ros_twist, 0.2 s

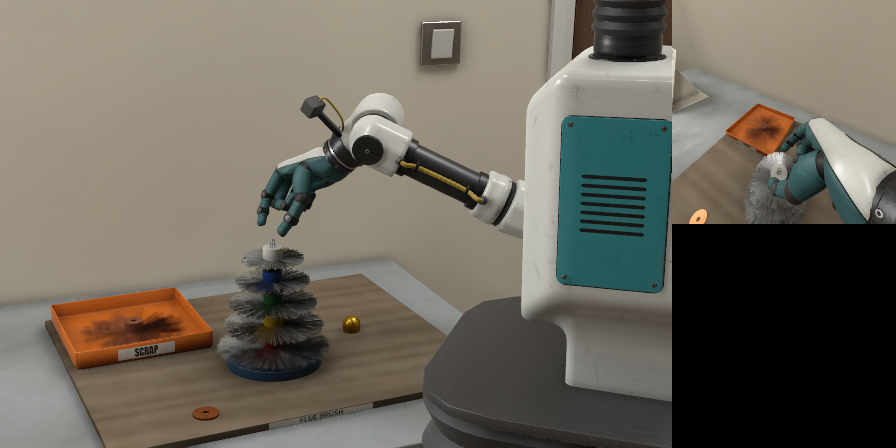R 536 -399 998, 31 43 -85, 81 -58 0, 28, tips 15 17 124, 15 76 125, 6 44 72, -10 42 63, -22 40 56. Base. Camera -97 1001 1468, 34 -89 -29, -93 -36 0

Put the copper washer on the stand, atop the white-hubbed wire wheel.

twist: {linear: {x: -0.001, y: 0.003, z: 0.036}, angular: {x: 0.00, y: 0.00, z: 0.00}}
gripper: {position: 0.028}
thumb: {thumb_x: 0.000, thumb_y: 0.000, thumb_z: 0.000}
index: {index_x: 0.000, index_y: 0.000, index_z: 0.000}
middle: {middle_x: 0.000, middle_y: 0.000, middle_z: 0.000}
ring: {ring_x: 0.000, ring_y: 0.000, ring_z: 0.006}
little: {little_x: -0.001, little_y: 0.000, little_z: 0.008}
cmd_vel: {linear: {x: 0.000, y: 0.000}, angular: {z: 0.00}}
